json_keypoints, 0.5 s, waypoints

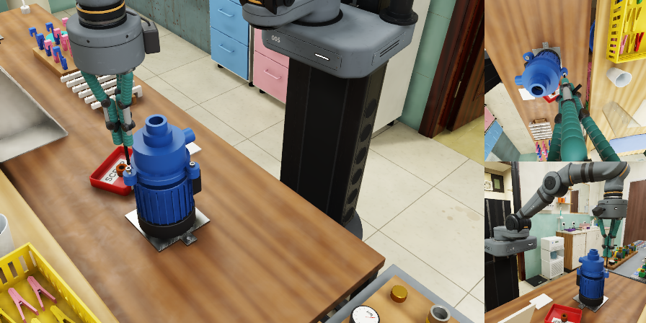R 677 69 236, 0 1 -100, 86 50 0, 4. Base. Camera 1048 639 732, -58 -50 -64, -66 75 1
{"arm": {"points": [676.5, 68.0, 355.7, 666.3, 62.7, 235.7, 687.0, 74.7, 235.8]}, "base": [0.0, 0.0, 0.000]}

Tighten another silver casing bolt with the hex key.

{"arm": {"points": [676.0, 67.9, 356.6, 669.9, 61.5, 236.6, 683.0, 76.6, 236.7]}, "base": [0.0, -0.1, 0.000]}
